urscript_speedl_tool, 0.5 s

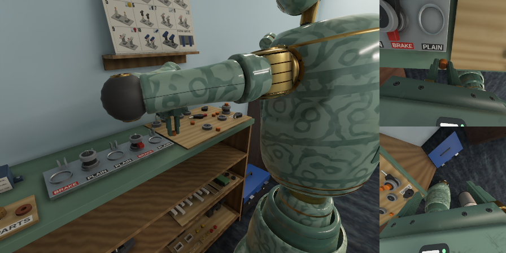R 425 193 1079, 0 100 0, 94 0 34, 110. L -70 297 634, 0 100 0, 84 0 54, 21. Base. Camera 371, -1 40 92, 100 2 0

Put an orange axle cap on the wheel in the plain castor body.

speedl(in_tool([0.000, 0.000, 0.000, 0.00, 0.00, 0.00]), a=5) # right
rq_move(0) # right
speedl(in_tool([0.024, -0.213, -0.054, 0.01, -0.01, 0.00]), a=5) # left
rq_move(255) # left
set_base([0.000, 0.000, 0.000])
